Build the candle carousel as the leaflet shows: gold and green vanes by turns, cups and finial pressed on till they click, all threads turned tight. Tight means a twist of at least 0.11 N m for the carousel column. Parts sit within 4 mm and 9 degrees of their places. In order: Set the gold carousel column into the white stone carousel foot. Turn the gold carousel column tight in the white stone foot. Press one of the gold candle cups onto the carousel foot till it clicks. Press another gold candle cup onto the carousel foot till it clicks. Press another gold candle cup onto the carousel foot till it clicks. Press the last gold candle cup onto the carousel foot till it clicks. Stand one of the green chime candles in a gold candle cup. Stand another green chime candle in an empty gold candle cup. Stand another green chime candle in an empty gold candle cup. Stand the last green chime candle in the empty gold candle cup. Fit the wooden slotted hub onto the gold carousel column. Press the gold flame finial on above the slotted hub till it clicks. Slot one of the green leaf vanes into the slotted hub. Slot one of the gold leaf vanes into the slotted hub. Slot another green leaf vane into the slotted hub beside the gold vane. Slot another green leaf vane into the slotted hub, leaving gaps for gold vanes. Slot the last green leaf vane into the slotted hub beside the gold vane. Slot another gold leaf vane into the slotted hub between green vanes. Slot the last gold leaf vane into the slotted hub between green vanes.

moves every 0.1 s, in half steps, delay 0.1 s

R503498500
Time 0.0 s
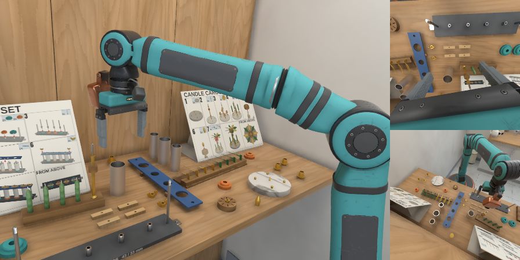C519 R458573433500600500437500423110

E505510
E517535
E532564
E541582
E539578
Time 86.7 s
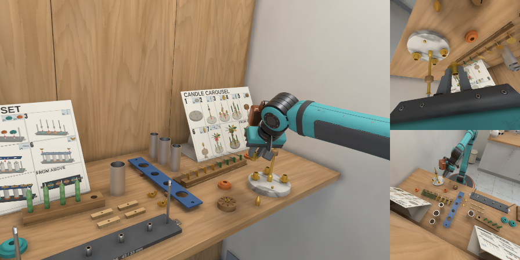C519 R559593478493579561401500490017

R600568504500522498500
R568596503500516498500
R534598502
R514578500
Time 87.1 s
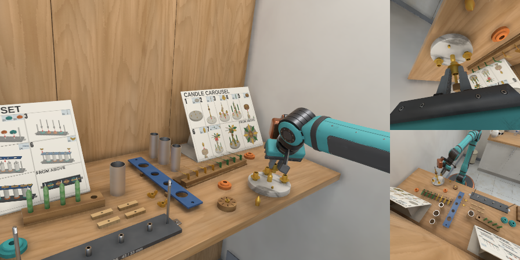C519 R575605478502579561400500502017

R504544500
hold
hold
hold
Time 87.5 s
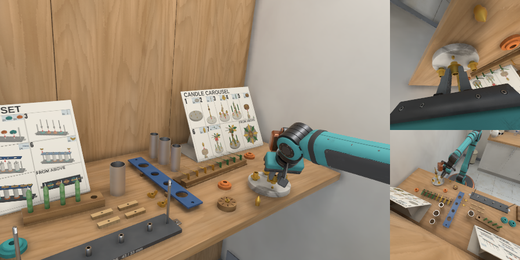C519 R576613478502579561400500503017

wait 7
R500500500
hold
hold
R500506498502500500500
R500512498502500498500
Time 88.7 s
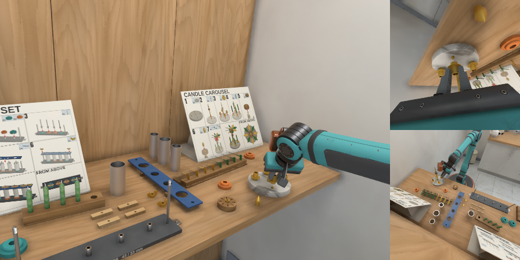C519 R576613478502579561400501503017

R500514498
R500514498
R500512500
R502510500
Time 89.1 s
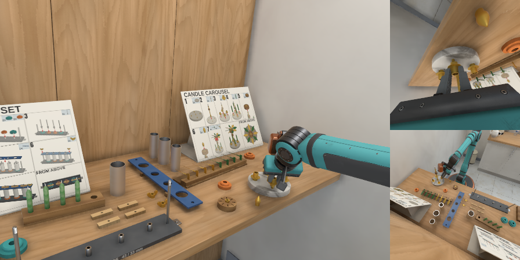C519 R576616478503579562400501503017

R502510500
R500512500
R500516502
R500518504
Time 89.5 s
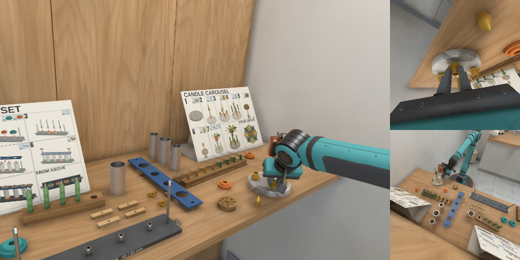C519 R576618478503579562400501503017

R500522504
R500526506
hold
hold
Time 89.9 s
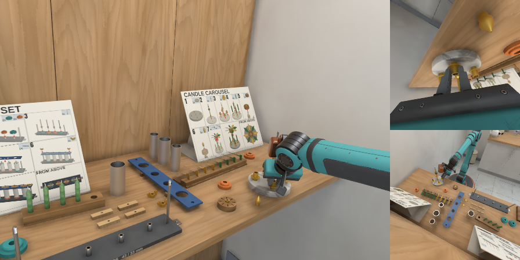C519 R576618478503577563400501503017

R500524506
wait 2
R500514504
R500504500
R500500500
R500496498
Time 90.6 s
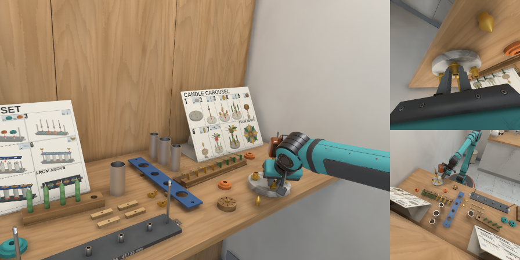C519 R576618478503578563400501503017

hold
hold
hold
R500496500500500500514
hold
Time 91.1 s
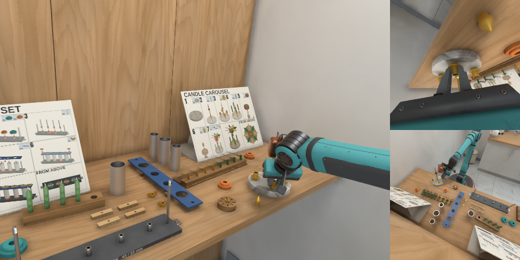C519 R576618478503579562400501503017

hold
hold
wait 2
R500478498
R500456498
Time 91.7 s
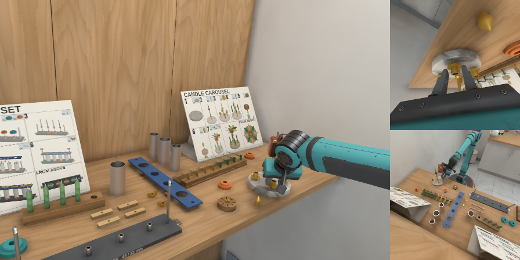C519 R576618478503579562400501503031

R498418498
R492392496
R470382491498504500500
R445392482494508500500
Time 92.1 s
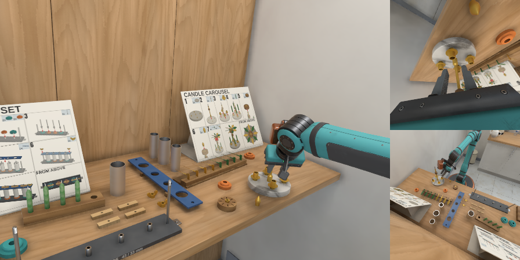C519 R575604478503578562400501503031

R415424473490512500500
R394454465488514501500
R379482460486514501500
R372494457484516501500
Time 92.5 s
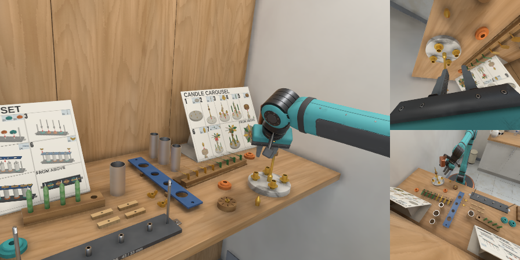C519 R560591473507582557401501510031

R370502456484516502500
R371504455484516504500
R371504456487516504500
R371502455487516505500
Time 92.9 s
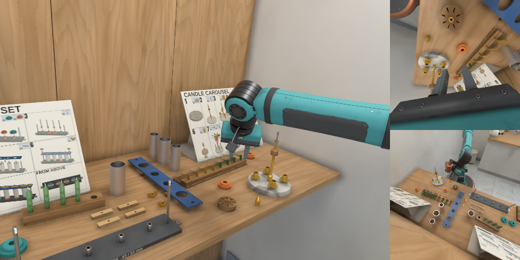C519 R538591466511586549402501520031

R372502456484516503500
R372504454484516504500
R372504455485516504500
R371504456485516506500
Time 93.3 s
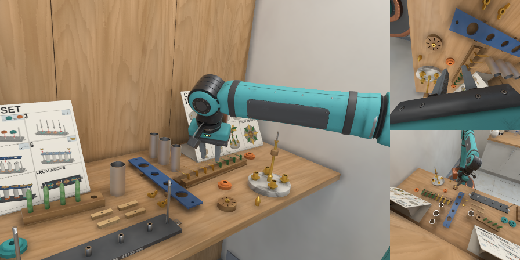C519 R516591458514590541404501529031

R370502455485516507500
R373502455486516507500
R371502456488516507500
R373502456488516507497
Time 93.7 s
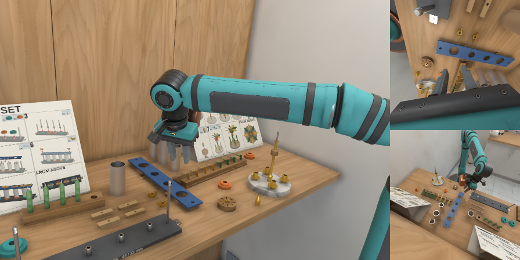C519 R493591450514594532407501538031

R370502455486516508497
R373502457485518507500
R373500457486518507500
R372500458488516506500
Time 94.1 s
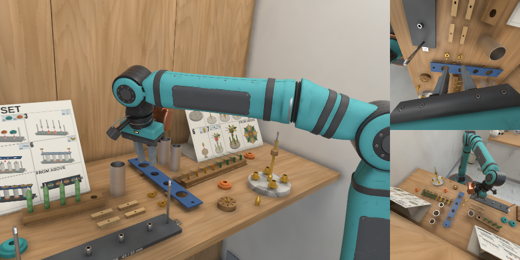C519 R471592443513596523412501547028

R373500456489516509500
R373500457487516510500
R374500456487516510500
R374500458488516510500
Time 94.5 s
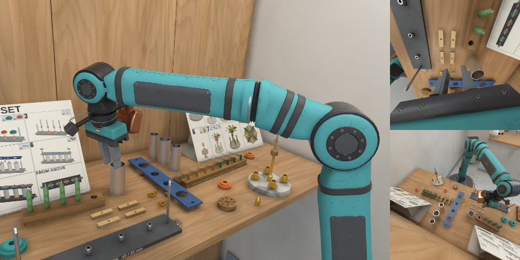C519 R448592435511598515417501556028

R374498458488516511500
R373498458488516511500
R373498459487516510500
R374502458489516509500
